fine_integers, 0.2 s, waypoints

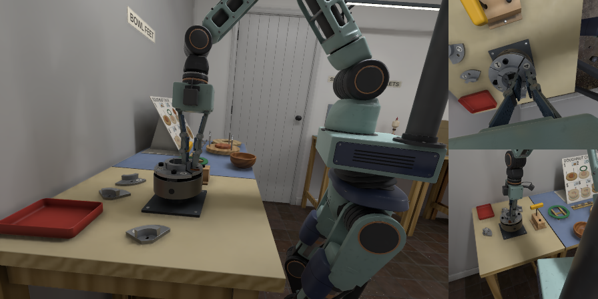R 431 252 124, -4 13 -99, -96 -27 1, 12. Base. Camera 201 704 268, 29 -93 -22, -95 -31 8
43082,25214,12412,-24389,18420,1769,1243,0,0,0

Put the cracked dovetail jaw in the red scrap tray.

43182,25208,14712,-24374,18413,1755,0,-2,-4,0
